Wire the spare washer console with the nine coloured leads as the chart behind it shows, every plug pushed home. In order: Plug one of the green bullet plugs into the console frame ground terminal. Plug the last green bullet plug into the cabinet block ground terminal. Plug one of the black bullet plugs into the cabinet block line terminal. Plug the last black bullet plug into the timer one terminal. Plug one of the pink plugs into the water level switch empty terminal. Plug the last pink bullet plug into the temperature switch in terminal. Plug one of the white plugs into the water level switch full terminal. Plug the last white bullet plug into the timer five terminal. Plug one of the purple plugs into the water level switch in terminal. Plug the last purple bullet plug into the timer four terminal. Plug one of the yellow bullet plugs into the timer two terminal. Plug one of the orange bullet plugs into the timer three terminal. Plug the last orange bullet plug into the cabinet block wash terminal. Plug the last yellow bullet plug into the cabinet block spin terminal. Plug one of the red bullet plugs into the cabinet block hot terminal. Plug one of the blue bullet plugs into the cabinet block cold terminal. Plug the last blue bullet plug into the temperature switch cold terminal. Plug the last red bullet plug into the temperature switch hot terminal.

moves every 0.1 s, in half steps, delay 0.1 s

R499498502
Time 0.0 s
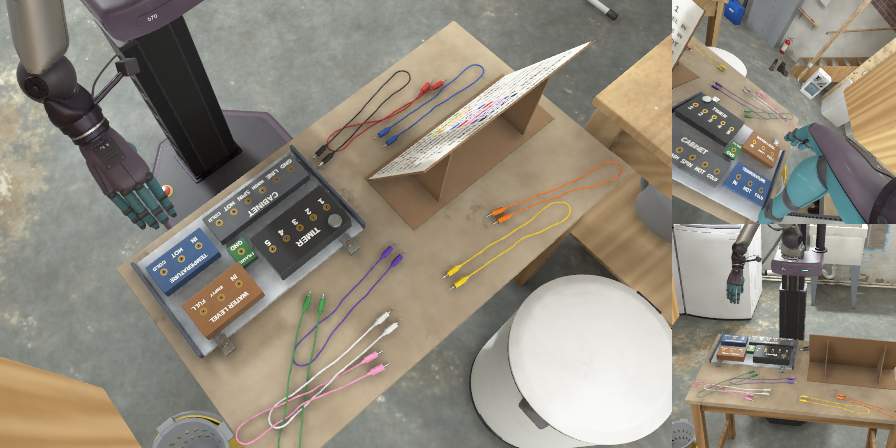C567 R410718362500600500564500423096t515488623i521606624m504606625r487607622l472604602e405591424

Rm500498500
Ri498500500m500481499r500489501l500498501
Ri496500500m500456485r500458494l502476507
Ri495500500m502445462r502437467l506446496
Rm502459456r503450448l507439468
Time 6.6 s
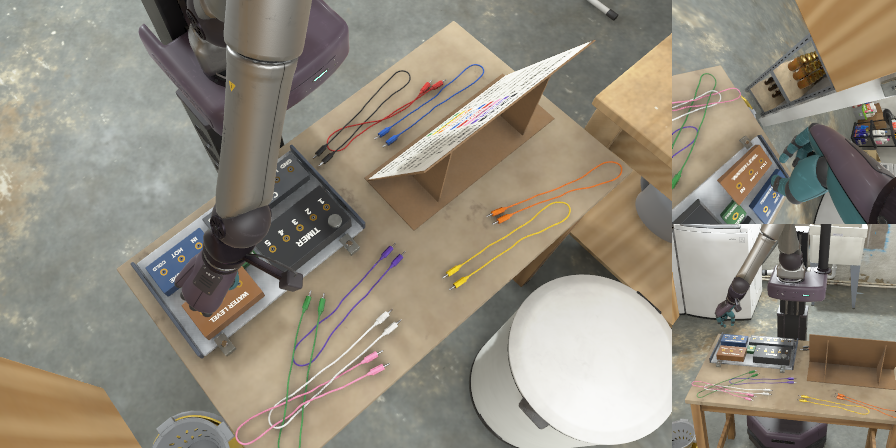C567 R441730322492594533437521425010t515529625i515564625m506544575r490540566l479539559e480599368

R524540512512546501500
R526538511510546503500
R527538510511546505500
R529536508511546505500
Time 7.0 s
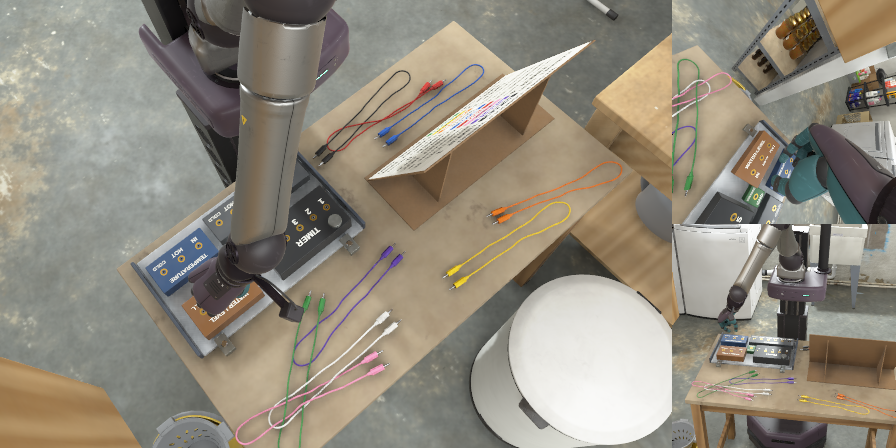C567 R445737324501592540420525446010t515529625i515564625m506544575r490540566l479539559e483605361

R531536508510546507500e517546463
R531538508510546510500
R533538509512546511500
R533540509514546512500
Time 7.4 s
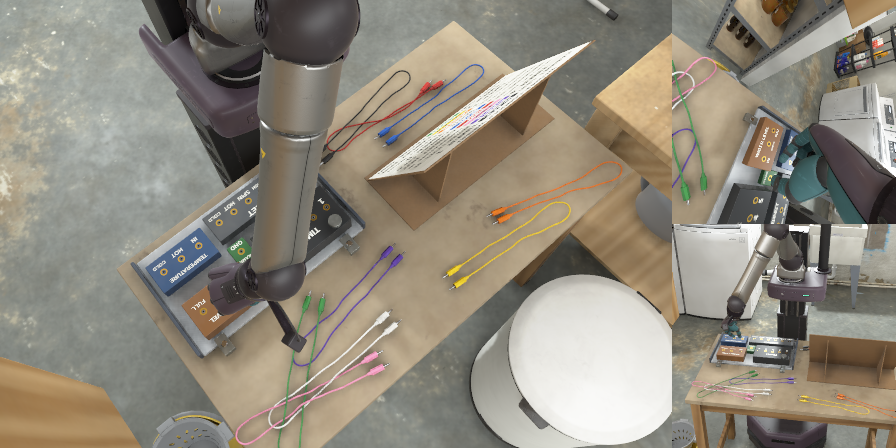C567 R450743325509589544407524471010t515529625i515564625m506544575r490540566l479539559e486613355

R535540510514544512500
R536544508515544513500
R537546509516542516500
R540550509520540517500
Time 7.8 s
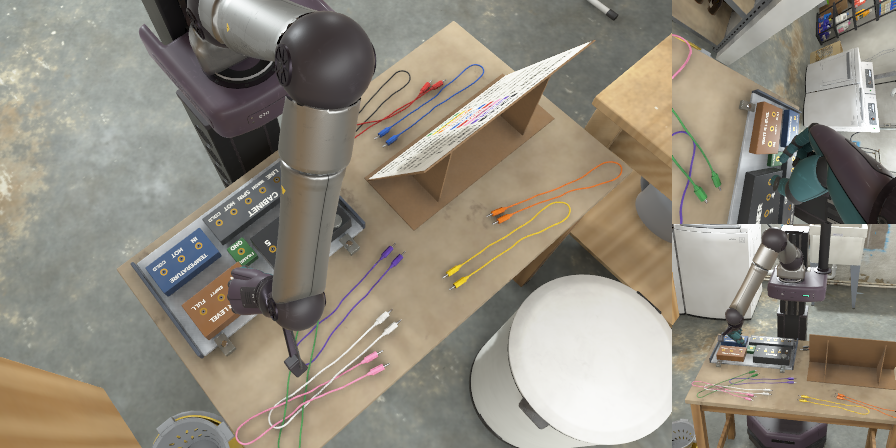C567 R456750327515587548402518498010t515529625i515564625m506544575r490540566l479539559e490623349

R542556510522538518500
R545562510523536516500
R542568510520528514500
R536570508516520509500
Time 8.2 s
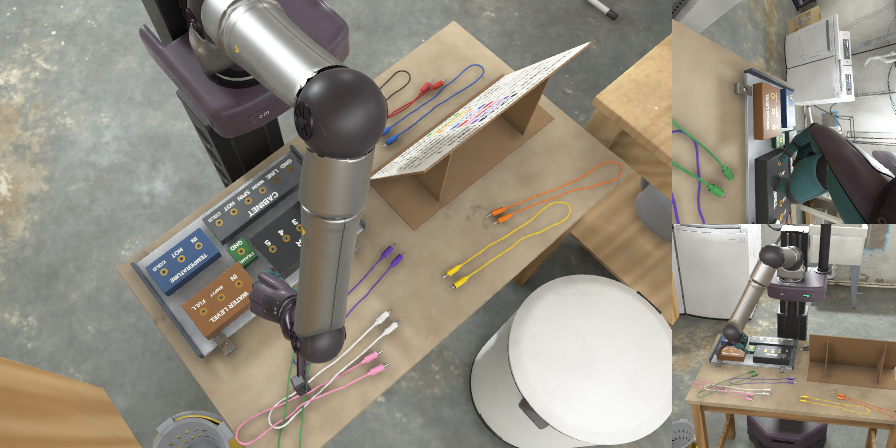C567 R464759328517582554403506522010t515529625i515564625m506544575r490540566l479539559e493638343

R523564506509512504500
R512552504
R503532502
hold
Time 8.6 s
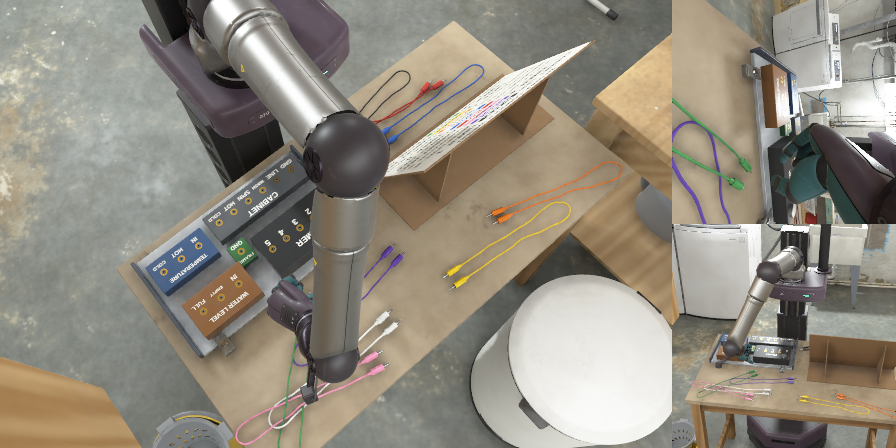C567 R469770329519579559405500531010t515529625i515564625m506544575r490540566l479539559e494652339

hold
R499500502
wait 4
R498498503
hold
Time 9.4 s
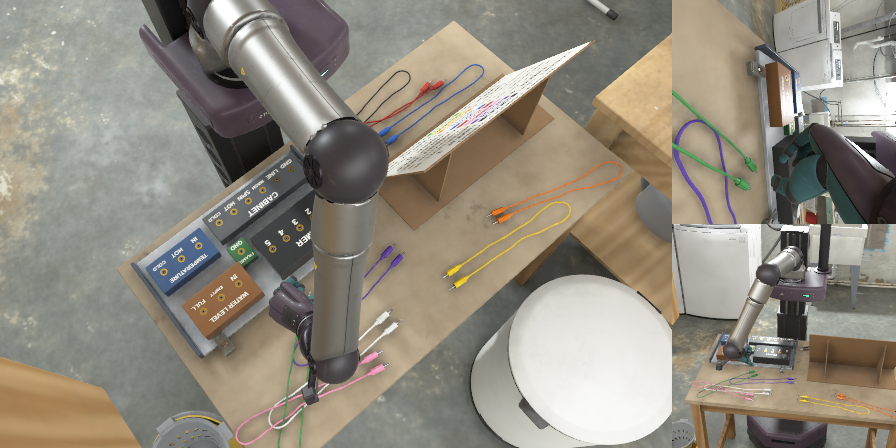C567 R469772329519579558405500532010t515529625i515564625m506544575r490540566l479539559e494654338

hold
hold
R499512502510500500500
R498524503521500498500
R498534503530500496500
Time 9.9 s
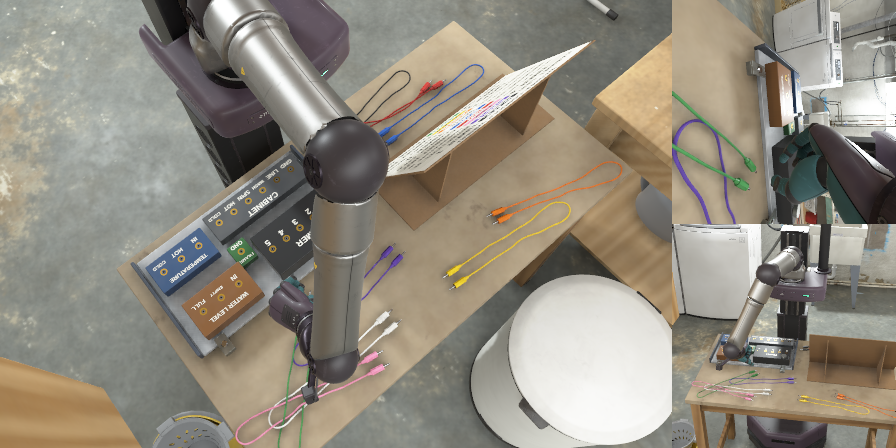C567 R469772330519578559405500531010t515529625i515564625m506544575r490540566l479539559e494654338

R499536502533500494500
R499536502535500495500
R499540502532500496500
R499542502524500497500
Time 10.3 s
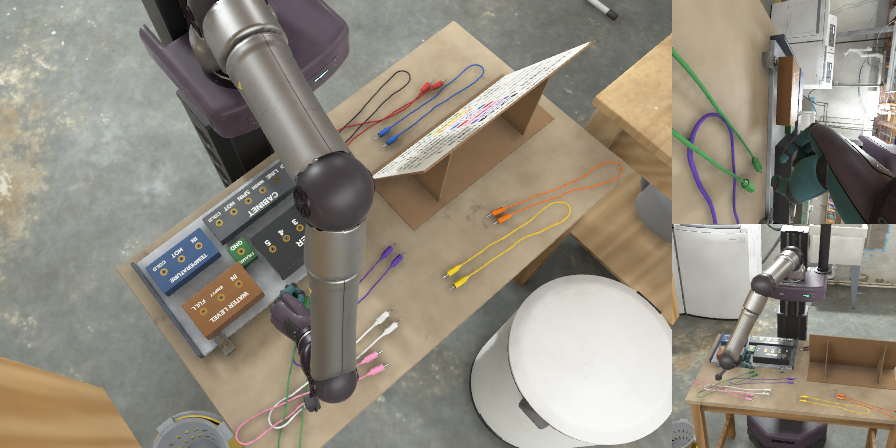C567 R469777330521566573405496531010t515529625i515564625m506544575r490540566l479539559e489668334

R499544502
R499540502
R498534503
R498524503
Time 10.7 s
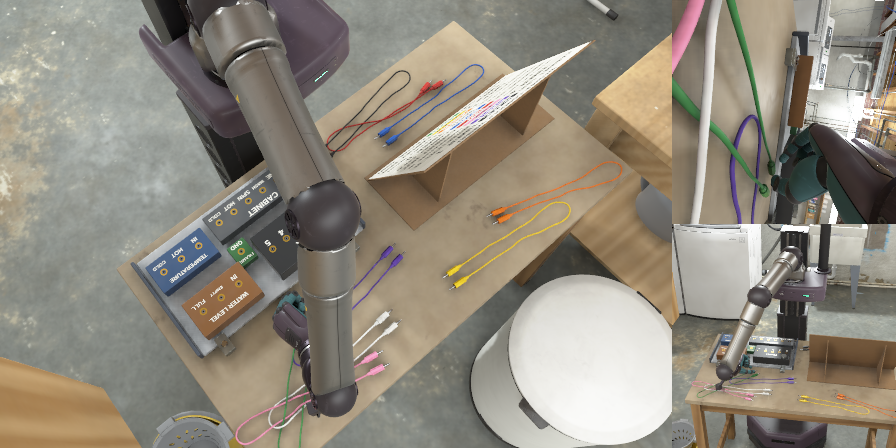C567 R469784330521557579405494530010t515529625i515564625m506544575r490540566l479539559e485681333

R499516502
R500512503
Rt504506500i501496500
hold
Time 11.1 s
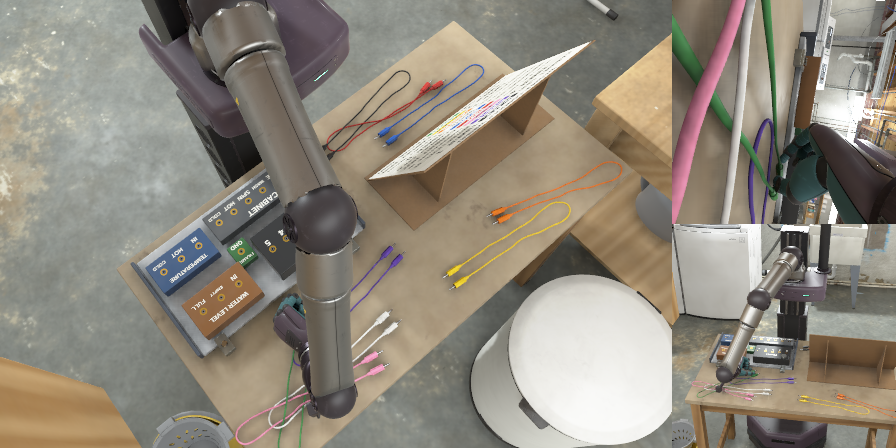C567 R469787330522557579405494530010t512529624i515564625m506544575r490540566l479539559e484684333

Rt504506500
Rt504506500i501494500
Rt504506500
Rt503506500i501493500
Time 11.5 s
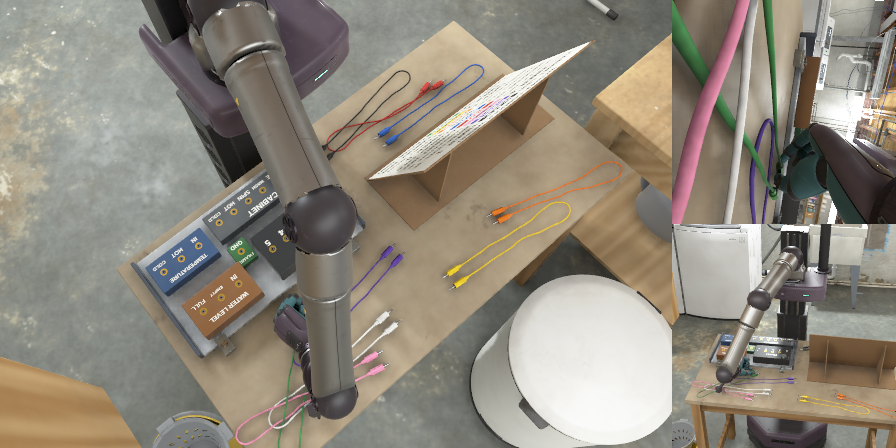C567 R469787330521557580405493530006t512533625i515564626m506544575r490540566l479539559e484685333

Rt503507500i501491499
Rt503507500i501490499
Rt503503500i502490499
Rt503507498i502489497m500500499r500500499
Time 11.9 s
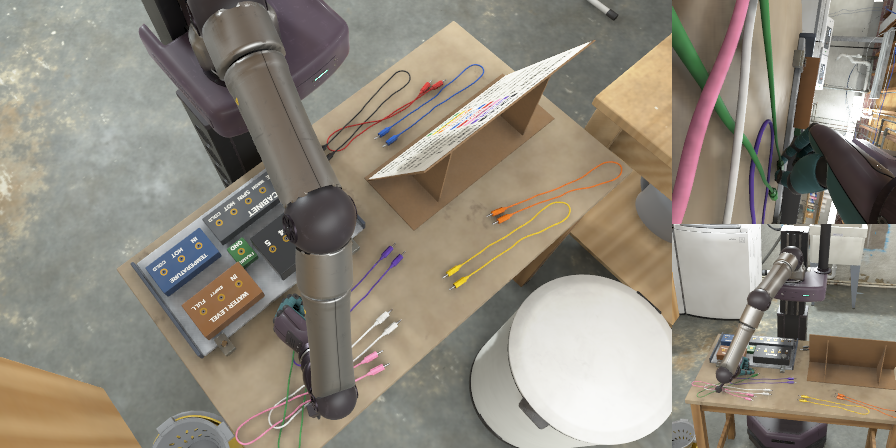C567 R469787330521557580405493530000t512538625i515562627m506544575r490540566l479539559e484685333

Rt504511496i503485495m500500497r500500497l500500498
hold
Rt503512496i503483495m500500497r500500497l501500497
Rm500500497r500500497
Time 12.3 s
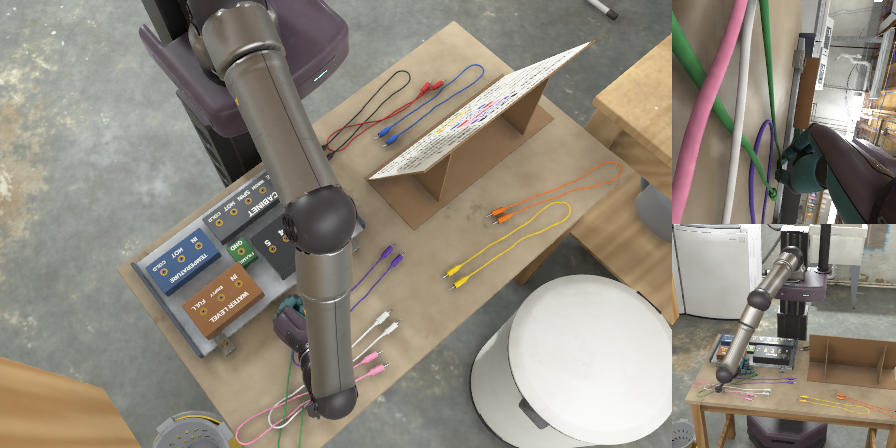C567 R468786330521557580405493530000t513540625i515561627m506544572r490540564l479539558e484685333

Rm500500497r500500497l501501498
Rm500500497r500500497l500500498
hold
Rm500500497r500500497l500500498
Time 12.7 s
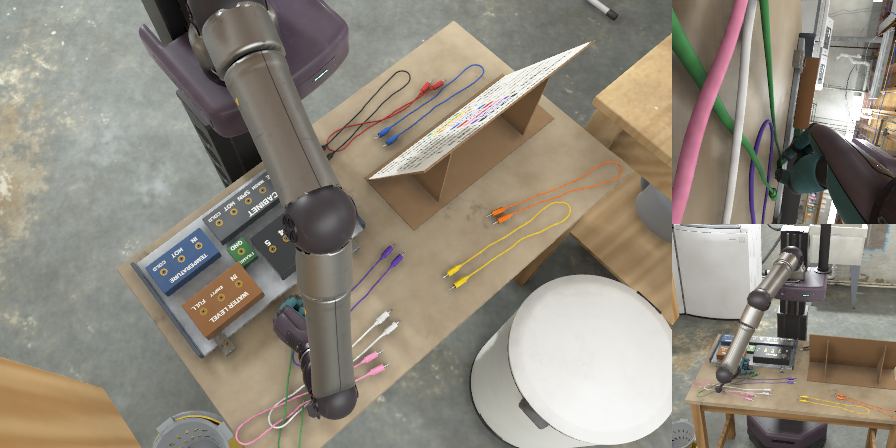C567 R469786330521557580405492530000t513540625i515561627m506544569r490540561l479540555e484685333

hold
R501508506m500500497r500501498l500501498
R499504504
R498502503t501506499i501492498m500500499
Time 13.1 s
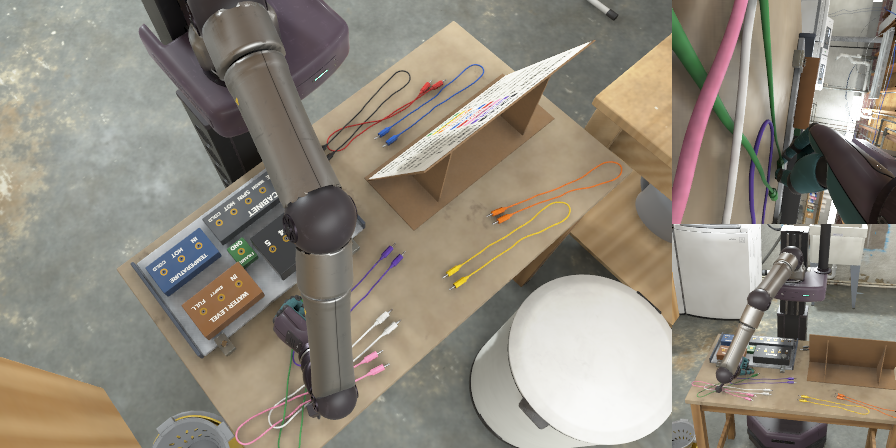C567 R468786330521557580405492530000t513540625i515561627m506544566r490540558l479540553e484685333

Rt500501500i500501500m500500501r500499501l500499501
R499502502t500498500i500503500
Rt500497499i499505499
Rt501490499i499509499m500500502r500500502l500500502
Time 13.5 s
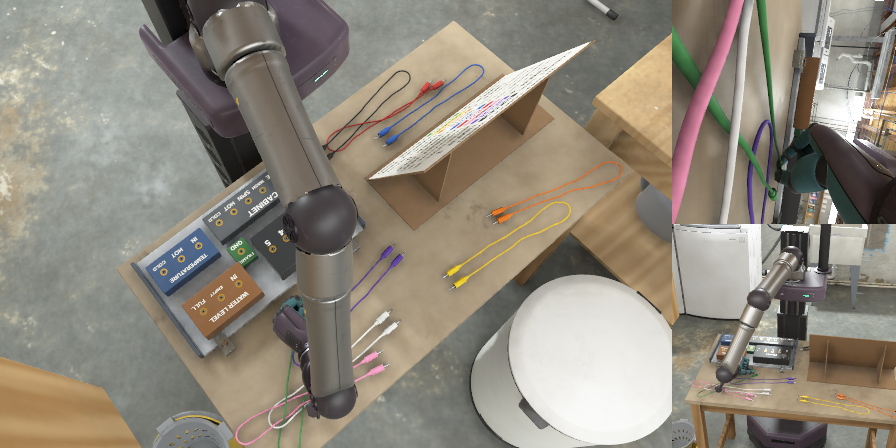C567 R469786330521557579405493530000t512538625i515562627m506544566r490540559l478539553e484684333

Rt502489499i499508498m500501503r500500504l500500503
Rt503491500i500505499m500501504r500500503l501499503
Rt504494500i500499499m500500502r500500502l501499503
Rt505496500i501496500m500500502r500500502
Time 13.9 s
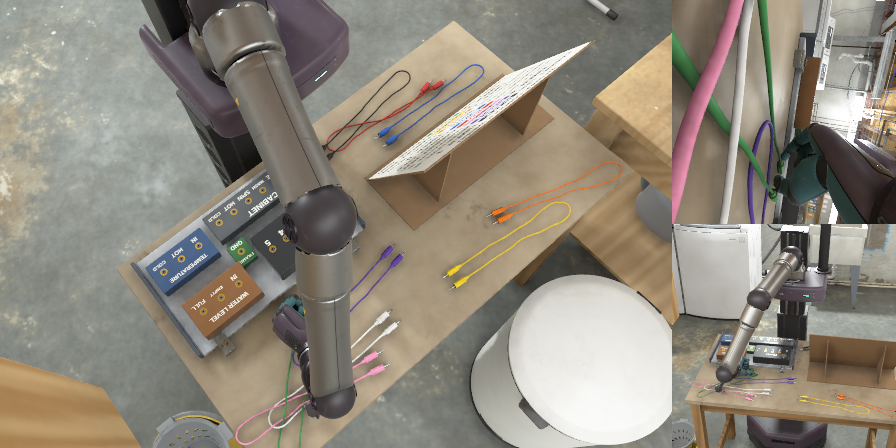C567 R468787330522557579405494530013t512529624i515570625m506545569r490539562l478539556e484684333

Rt505496501i500496500m500500502l500500502
Rt506497501i500497500r500500502
Rt504500501m500499503r500501502l500501502
Rt503506499i501494498m500499500r499501499l500501499
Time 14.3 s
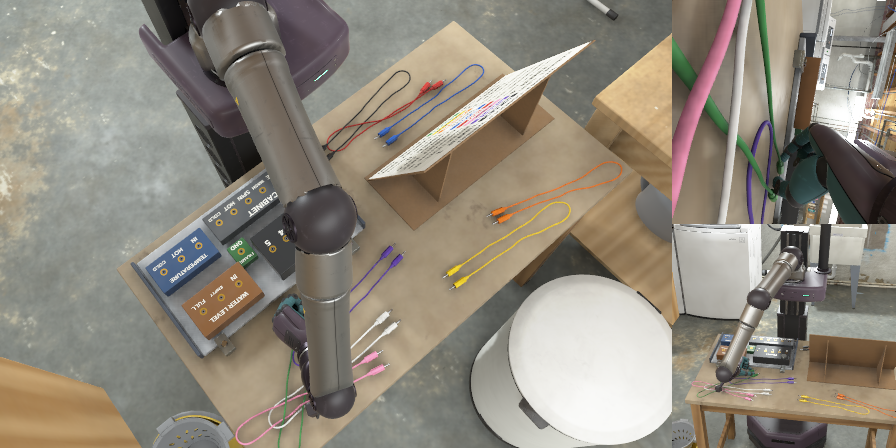C567 R468787330522557579405494530012t512528623i515566625m507545572r491539564l479538558e484684333

Rt503507499i501493498m500500497r500500497l501501497
R499498502t503507499m500500497r500500497
R499490502498502499500m500500497r500500497l501501498
R500480500t503504500i501497500m500500497r500500497l500500498
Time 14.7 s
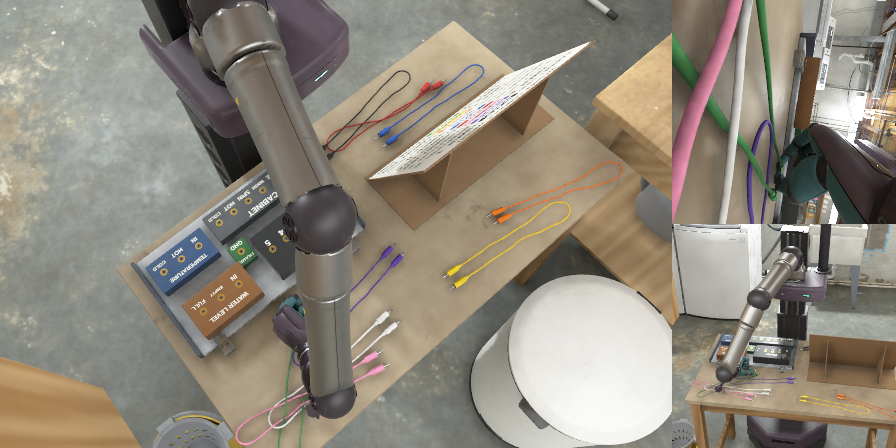C567 R468786330522557579405494531003t513534623i516560624m507544570r490540562l479539556e484684333

R500484500t501501500i500499500m500500497l500500498
R500494500t500499501i499501501m500500497r500501498l500500498
R499508502m500500499l500501499
R499514502t500501500i500499500r499502500l500501500
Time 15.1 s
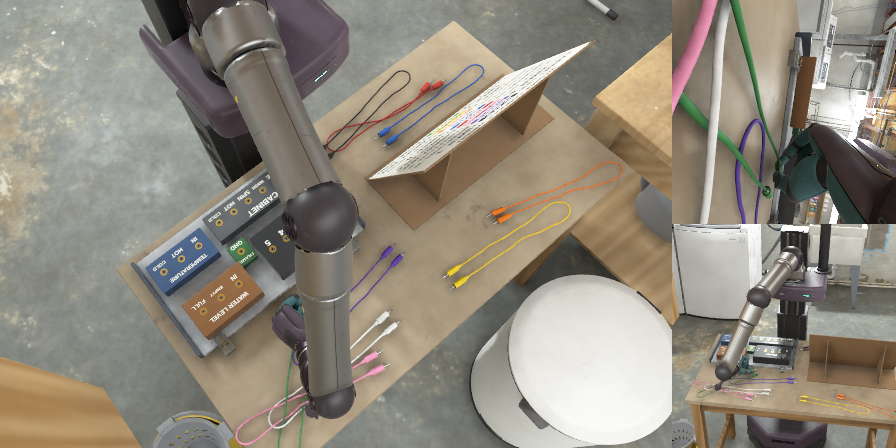C567 R469785330523558579405495531003t515534623i516560624m507544566r490540559l479540554e484681333

R499514502t500495501i499504501m499499507r500500506l500499506
R499512502
Rt501494501l500499504
Rt502494501m500500502r500500502l500500502
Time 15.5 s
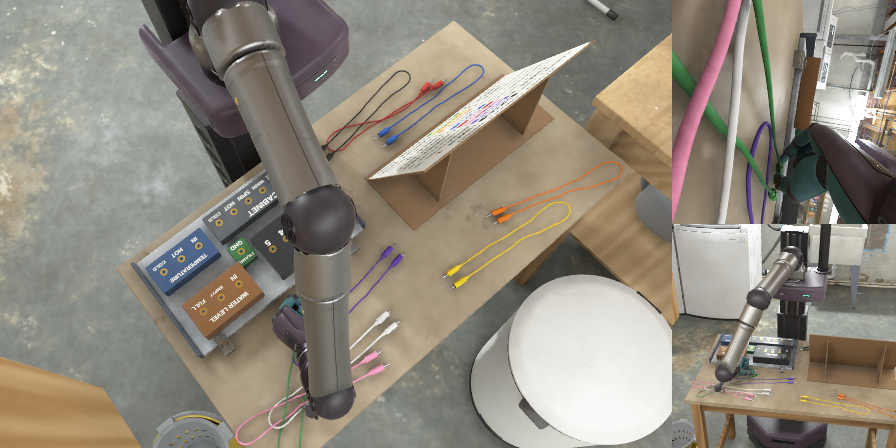C567 R468786330523557579405495531006t513532624i515563625m506543572r490540564l479539559e484684333

R499498502t503494501i500502500m500501502
Rt504495501
Rt504495501i500502500
Rt505496501
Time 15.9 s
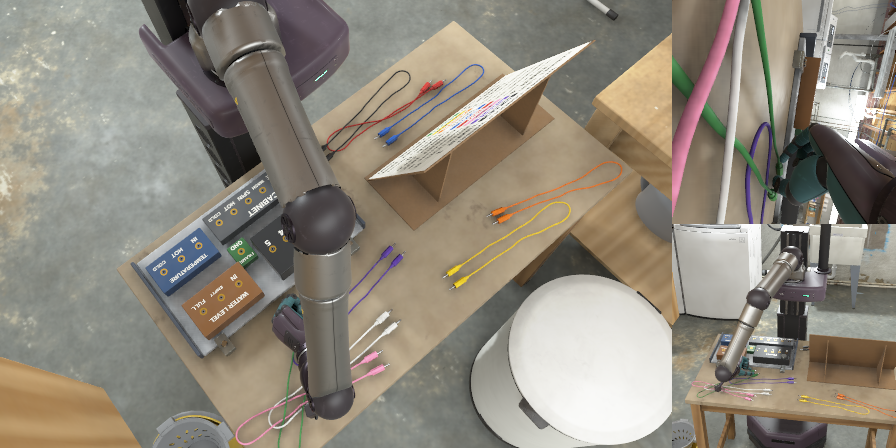C567 R468786330523557579405495531011t513529624i515565625m506544574r490541566l478539560e484684333

hold
Ri500499500
Rt505498501
R502498501
R502488501
R500474503497500500500t505498500
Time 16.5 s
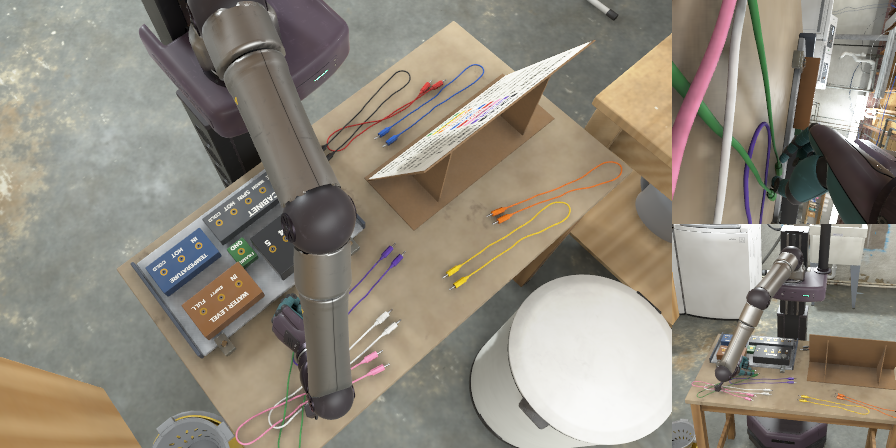C567 R468786330523557579405495531012t514528625i515565625m506544574r490541566l478539560e484683333

R500458503486500502500t504499500
R501446506475500504500t499501500
R501442508465498505500t497502500
R502446511462498505500
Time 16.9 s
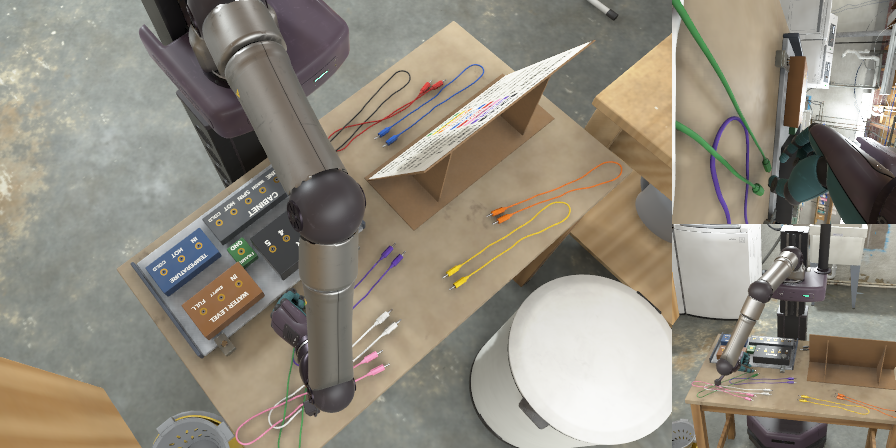C567 R469780330522564573405496532013t518527625i515565625m506544574r490541566l478539560e487674333

R503452510465498505500
R501462508472500505500
R501476506t499501500
hold
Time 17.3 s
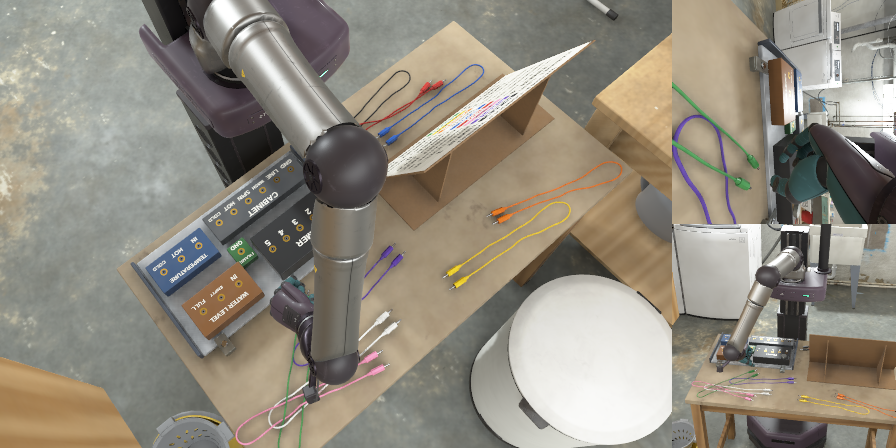C567 R469773331520578560405500531011t516528625i515565625m506544574r490541566l478539560e494656338

hold
hold
R498510499511498498500t500504500i500498500
R496522495522498496500t500504499l501500499
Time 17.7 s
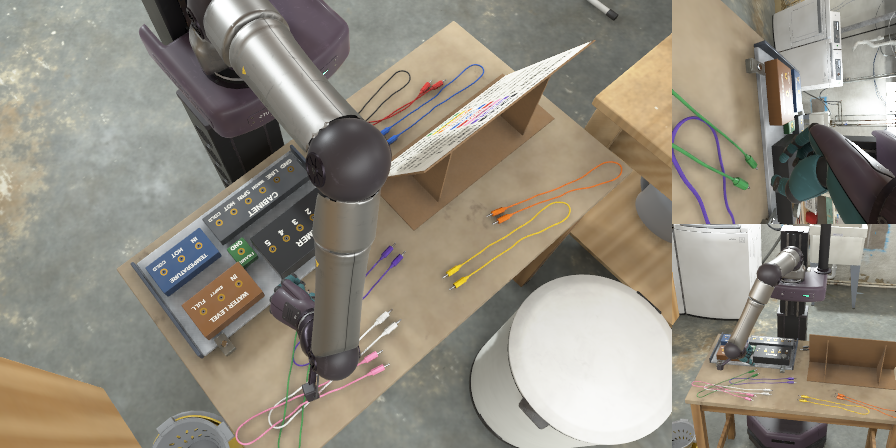C567 R469772331519579559405500531010t515529625i515565625m506544574r490541566l478539560e495653339

R495530494530498496500t501509498i501493498m500500497r500500498l501500498
R496532492534498497500t500502499i500499499m500499500r499500500l501500500
R496532495535496495500t500504499i500496499m500500499r500500499l500500499
R498536496532496496500t500505499i500495499m500500497r500500497l500500497
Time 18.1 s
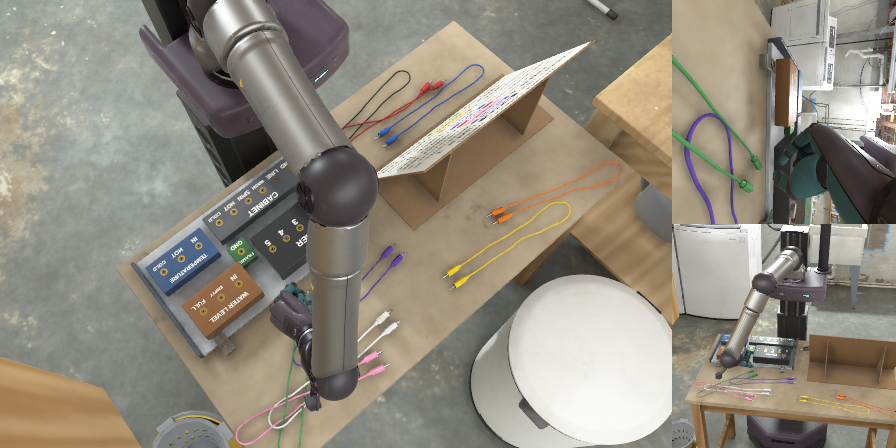C567 R469776330520567571405496530001t516535623i516560624m506543573r490540565l479539559e491664335

R497540498524498497500m500500497r500500497l501500497
R499542502t500496501i500502501m500500502r500500502l500500502
R499540502m500499503r500500502l500500502
R500532503t500488502i499511502m500500502r500500502
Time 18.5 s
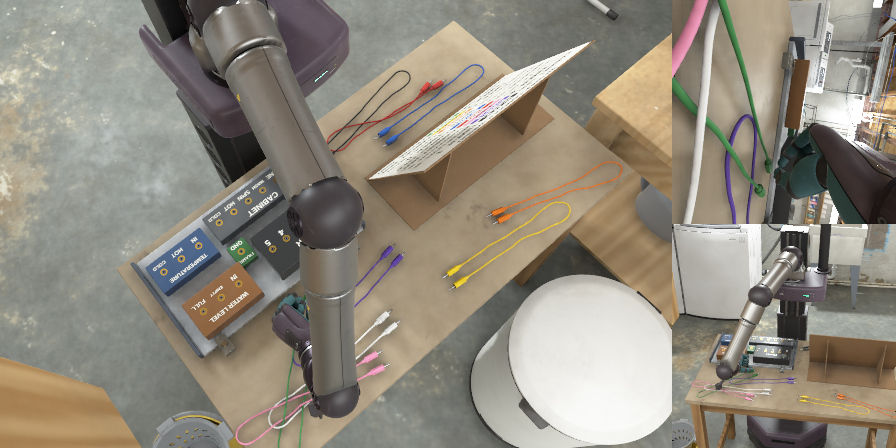C567 R468783330519557580404494528000t516537623i516558624m506543572r490540564l479539558e486679333

R499522502t500489501i499510501m500500501r500500501l500500501
R499510502
Rr500500501
Rt501496500
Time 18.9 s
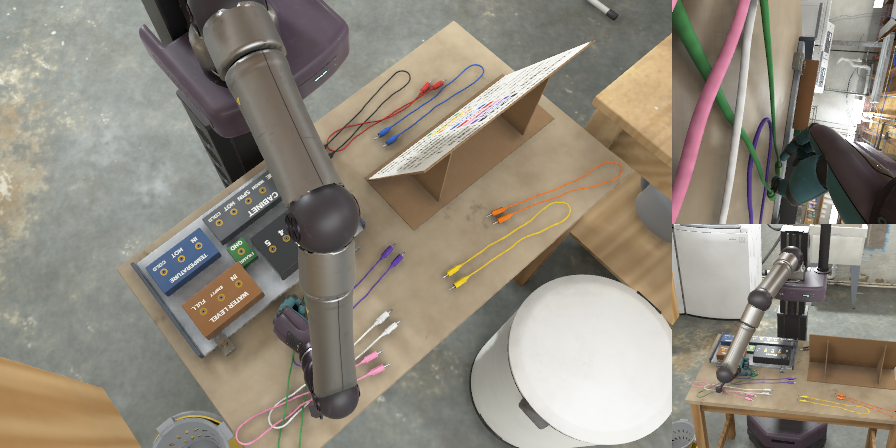C567 R468786330519557580404494528014t514527624i515568626m506543574r490540565l479539559e485684334

hold
Rt502496500
Rt502496501
hold
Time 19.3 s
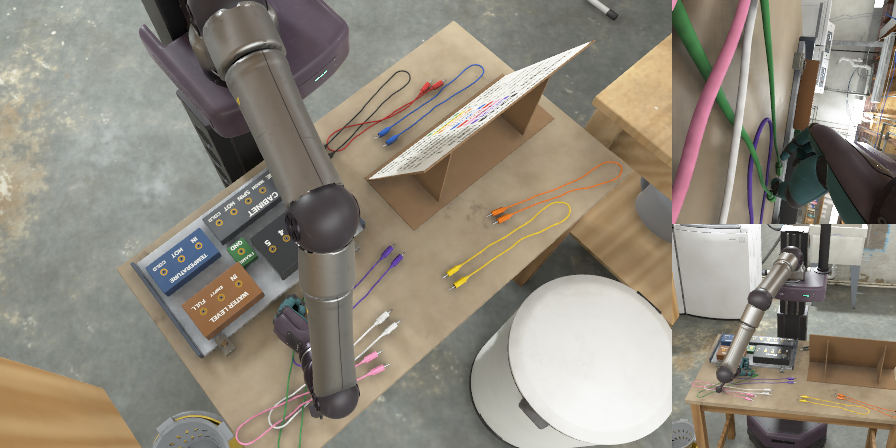C567 R468786330520557580404494528016t514525624i515569626m506543574r490540566l479539560e485684334

R499504502t503497501
R499508502t503504500i500494500
Rt502505500
Rt503505500i500494500
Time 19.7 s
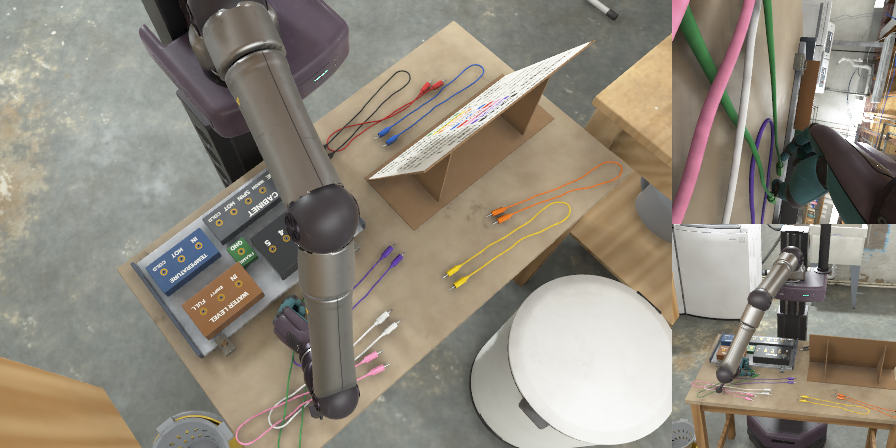C567 R469787329520557580404494528015t512525624i515567626m506543574r490540566l479539560e485684334

Rt504506500i501492499
Rt503506500i501492499
Rt503506500i501491499
Rt503506500i501491499
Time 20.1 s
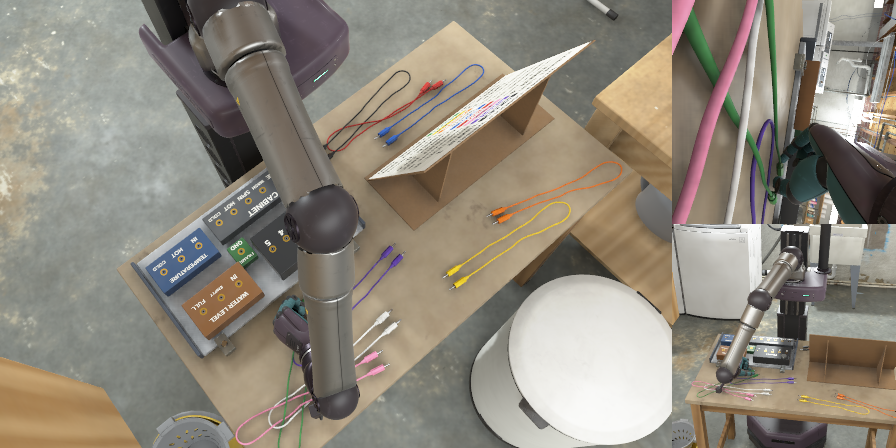C567 R468787329519557580404494528010t512529625i515564626m506543574r490540566l479539560e485685334

Rt503506500i501490499
Rt503506500i502489499
Rt503506500i502488499
Rt503506500i502488498
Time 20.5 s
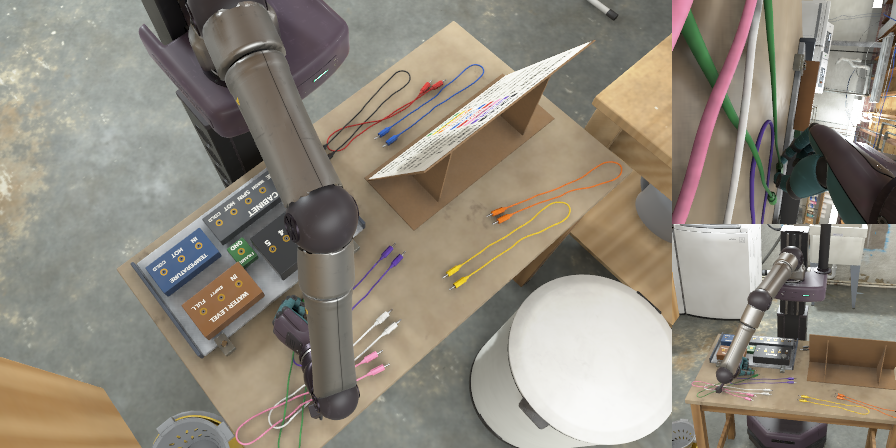C567 R468786329519557580404493528003t512535625i515562628m506543574r490540566l479539560e485685334

Rt503507500
Rt503505498i502489497
Rt503509497i502484496m500500498r500500498l500500498
Rt504510496i503482495m500500497r500500497l501500497
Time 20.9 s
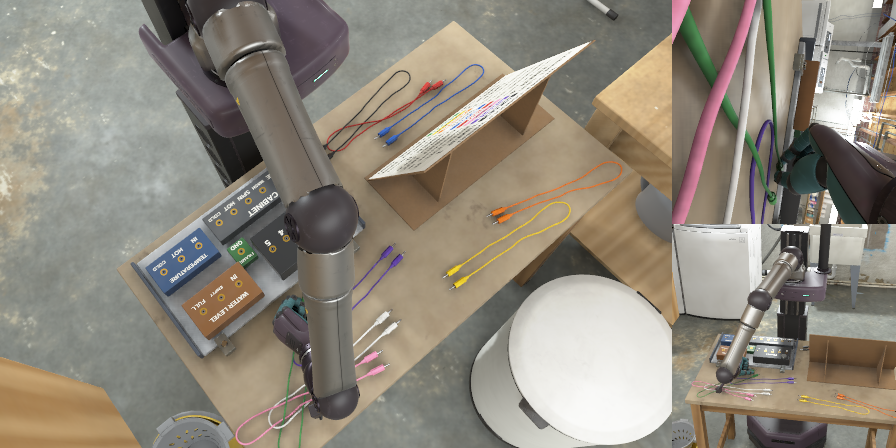C567 R468786329519557580404493528000t513537625i515560627m506543574r490540566l479539560e485685334

Rt503510497m500500497
Rm500500497r500500497l501501497
Rm500500497r500500497
hold
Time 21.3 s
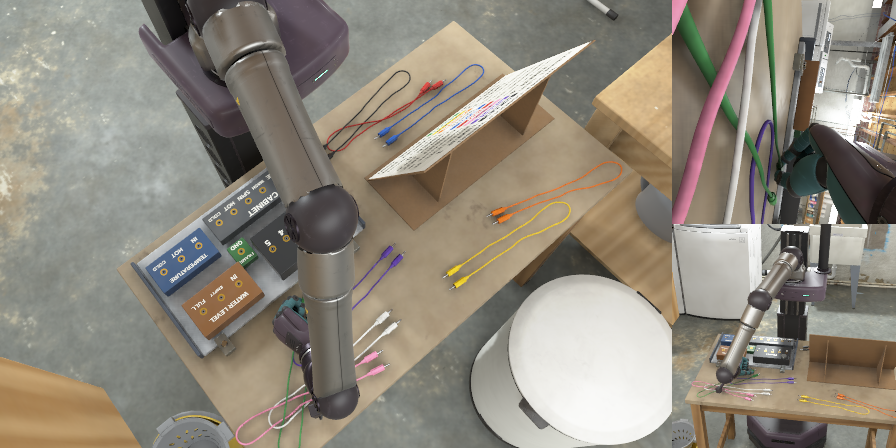C567 R468786330519557580404493528000t513537625i515559627m506543570r490540562l479540556e485685334

Rm500500497r500500497l500500498
hold
R502494501t503513496i503480494m500500497r500501497l500500498
R499474502t503514495i503479493m500500497l500501498
R499448502
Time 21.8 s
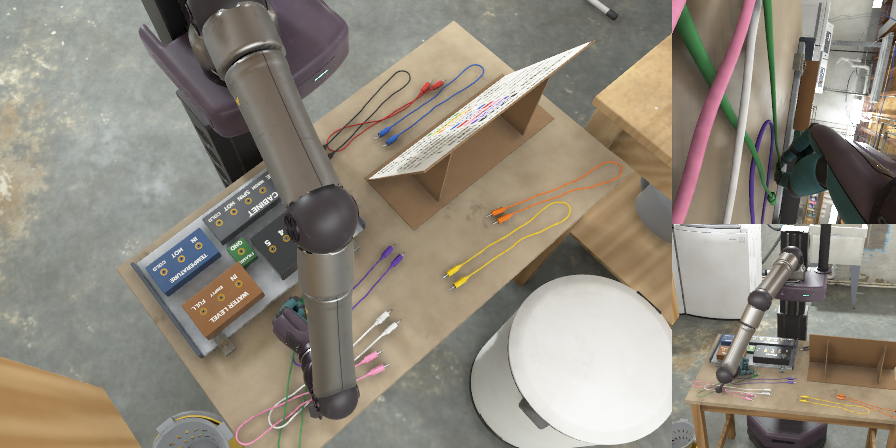C567 R468786330519557580404493528000t513536625i516557627m506543566r491540558l479540553e485685334

R496424502t503513496i502488496m500501498r499501499
R497402500t503511497i501493498l500501499
R498384499m500501501l500501500
R499378494495500497500t503514497i501492498r500501501l500500501
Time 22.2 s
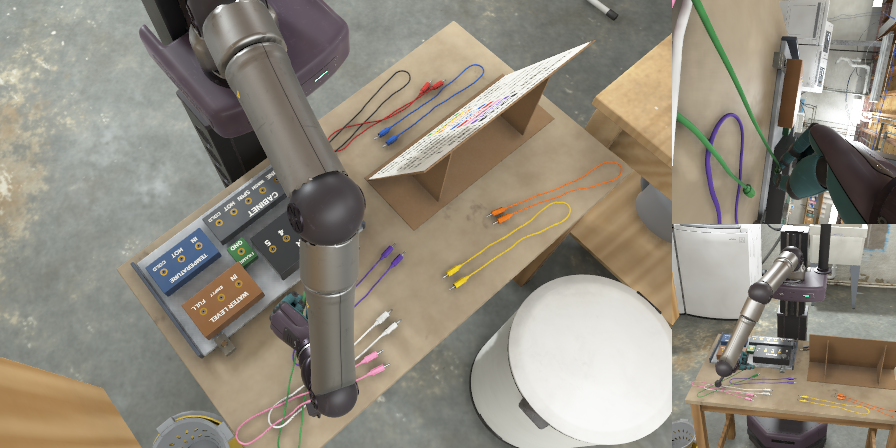C567 R468776329520557580404494528002t513532625i516553626m506544563r490542557l478541552e487673333

R499386492489500492500t503517495i501491497m500500501r500501500l500500501
R500408486479500485500t504518495i502489497m500500499l501500500
R501436481471502479500t503518494i502487495r500501499l500500499
R502462477466504476500i503484495
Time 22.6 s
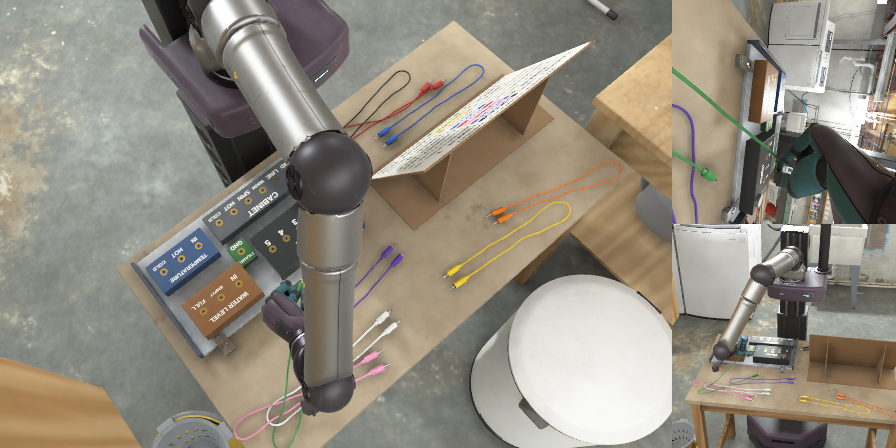C567 R468757328522561576404500528001t513535625i516556627m506545564r490543557l478541552e489653336

R503480475462504473500t503512497i502489497
R506488475460504474500t502510497i501491497
R507492476458504473500t503510497m500500501r500499501l501500501e468426517
R507494476458506473500t503512497
